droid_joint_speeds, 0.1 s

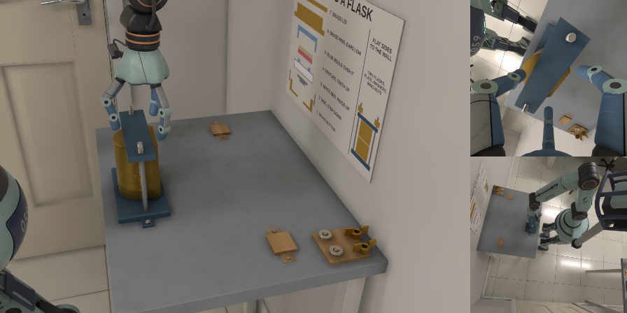R joints -9 6 132 -2 39 10, 307 51 166, -8 -1 -100, 100 2 -8, 92, tips 0 -49 147, 52 28 146, -47 27 146. Torso joints 280. Base. Camera 245 -788 605, 24 82 -53, 96 -27 3

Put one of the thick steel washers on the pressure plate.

[0.00, -0.14, -0.06, 0.01, 0.21, -0.01, 0.43, 0.000, 0.000, 0.000, 0.000, 0.000, 0.000, 0.000, 0.000, 0.000, 0.000, 0.000, 0.000, 0.00]
